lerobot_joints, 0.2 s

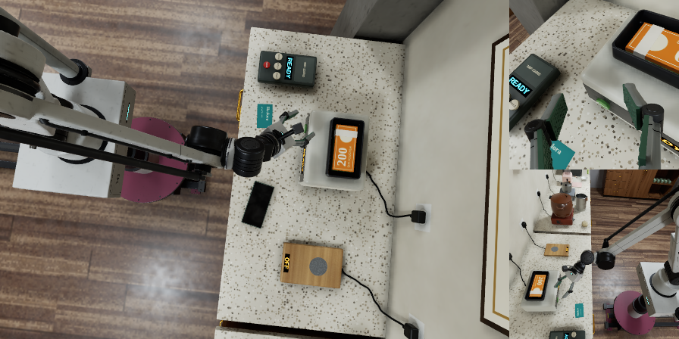R joints 4 28 145 43 58 120, 721 89 168, 58 53 -62, 67 -74 0, 69. Torso joints 348. Base. Camera 592 -135 1039, 1 9 -100, 99 11 1
{"j1.pos": 4.5, "j2.pos": 27.9, "j3.pos": 144.5, "j4.pos": 42.7, "j5.pos": 57.6, "j6.pos": 120.5, "grip.pos": 54, "t1.pos": 348.5, "forward.pos": 0.0, "left.pos": 0.0, "turn_left.pos": 0.0}

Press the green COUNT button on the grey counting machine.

{"j1.pos": -0.3, "j2.pos": 26.1, "j3.pos": 152.0, "j4.pos": 31.0, "j5.pos": 47.8, "j6.pos": 138.6, "grip.pos": 54, "t1.pos": 348.5, "forward.pos": -0.1, "left.pos": 0.0, "turn_left.pos": 0.0}
